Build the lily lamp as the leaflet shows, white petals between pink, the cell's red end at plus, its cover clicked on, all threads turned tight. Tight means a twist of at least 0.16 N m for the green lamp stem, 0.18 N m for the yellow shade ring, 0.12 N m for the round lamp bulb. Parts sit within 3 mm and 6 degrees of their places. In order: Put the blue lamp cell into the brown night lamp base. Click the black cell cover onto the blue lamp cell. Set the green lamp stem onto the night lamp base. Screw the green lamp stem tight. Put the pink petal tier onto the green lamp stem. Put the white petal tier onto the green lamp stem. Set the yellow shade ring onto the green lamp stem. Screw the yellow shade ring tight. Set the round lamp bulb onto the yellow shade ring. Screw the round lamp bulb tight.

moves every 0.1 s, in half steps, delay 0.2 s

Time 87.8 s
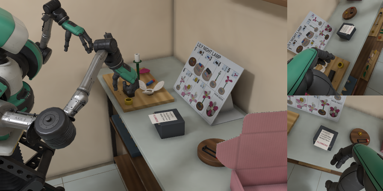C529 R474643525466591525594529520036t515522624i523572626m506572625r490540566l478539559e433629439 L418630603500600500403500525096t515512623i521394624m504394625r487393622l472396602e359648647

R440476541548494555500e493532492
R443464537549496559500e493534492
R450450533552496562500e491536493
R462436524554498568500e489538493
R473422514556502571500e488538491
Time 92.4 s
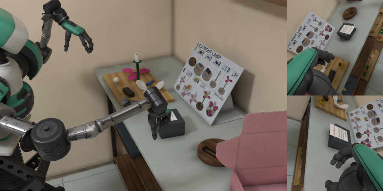C529 R506671491500600500514500599036t515522624i523572626m506572625r490540566l478539559e431634434 L418630603500600500403500525096t515512623i521394624m504394625r487393622l472396602e359648647

R514526484499470503500
R512522487500474500500
R509514488500480500500
hold
hold
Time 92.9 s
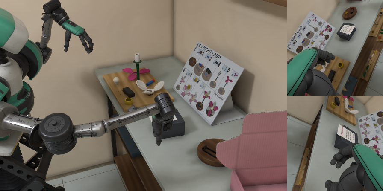C529 R508676488500600500494500600036t515522624i523572626m506572625r490540566l478539559e435635443 L418630603500600500403500525096t515512623i521394624m504394625r487393622l472396602e359648647

hold
R500500500 B501501503
B504504510
B509508521
B514512533
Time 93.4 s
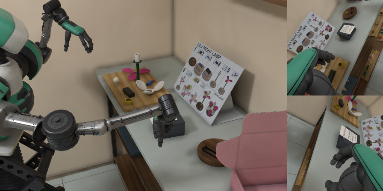C529 R509677488499600500491500600036t515522624i523572626m506572625r490540566l478539559e435634445 L417630604500600500403500525096t515512623i521394624m504394625r487393622l472396602e359648647

B518516545
B522520555
B525524564
B528527571
B530530578
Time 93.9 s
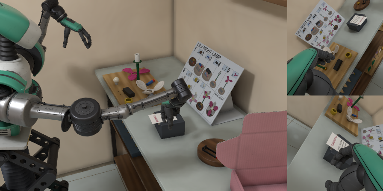C529 R520677519499600500477500597036t515522624i523572626m506572625r490540566l478539559e451634463 L413630620500600500401500511096t515512623i521394624m504394625r487393622l472396602e350648654

B532531582
B532532585
B533533586
B533533585
B532531582
